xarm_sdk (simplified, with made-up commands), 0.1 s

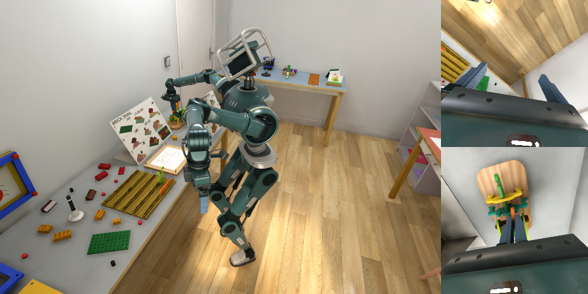R 338 -671 115, -7 -8 -99, 78 -63 0, 5. L 390 546 363, 0 0 -100, 0 100 0, 110. Base. Camera 501 1121 932, -24 -80 -55, -96 27 3
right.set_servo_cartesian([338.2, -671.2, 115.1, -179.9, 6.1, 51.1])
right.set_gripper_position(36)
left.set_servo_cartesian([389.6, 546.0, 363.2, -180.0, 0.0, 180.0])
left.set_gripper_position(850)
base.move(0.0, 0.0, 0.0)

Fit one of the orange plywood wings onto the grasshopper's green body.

right.set_servo_cartesian([338.3, -672.8, 110.1, -178.3, 6.2, 51.3])
right.set_gripper_position(0)
left.set_servo_cartesian([389.9, 545.6, 363.5, -180.0, 0.0, 180.0])
